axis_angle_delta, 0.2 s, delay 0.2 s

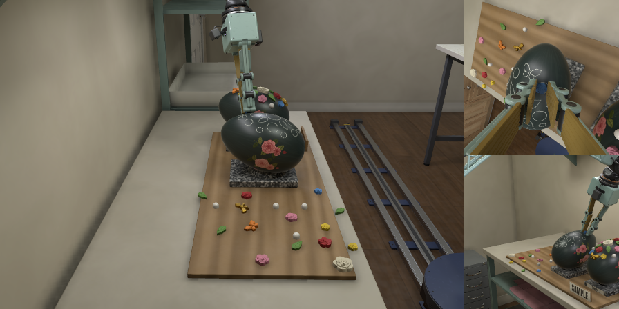R 965 149 1077, -12 43 -89, 22 -87 -45, 20. Base. Camera 966 1257 1446, 4 -90 -43, -100 -4 -1

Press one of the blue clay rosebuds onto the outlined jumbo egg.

position: 0.0 0.2 -0.4; gripper: 3.5
